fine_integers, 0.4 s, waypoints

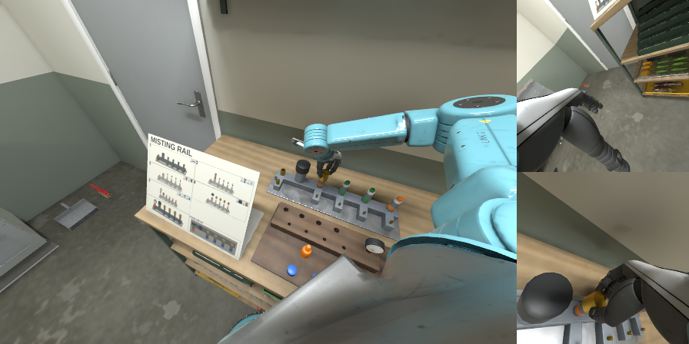R 385 -486 971, -5 -4 -100, 1 -100 4, 25, tips 15 26 124, 24 66 125, 6 66 125. L 150 400 753, 0 0 -100, -100 0 0, 96, tips 15 12 123, 21 -106 124, 4 -106 125. Base. Head -30 46. Camera 115 -39 1439, 61 -35 -71, -50 -87 0
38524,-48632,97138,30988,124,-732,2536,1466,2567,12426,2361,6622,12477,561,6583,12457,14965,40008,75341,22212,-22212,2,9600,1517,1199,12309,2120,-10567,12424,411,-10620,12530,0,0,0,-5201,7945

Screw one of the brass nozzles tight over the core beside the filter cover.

38436,-48733,97145,28335,-12928,-1000,1048,1780,4894,11713,2207,5795,12254,563,5759,12161,14968,39961,75363,22213,-22215,0,9600,1516,1198,12310,2120,-10567,12424,411,-10620,12530,0,4,-2,-5198,7945
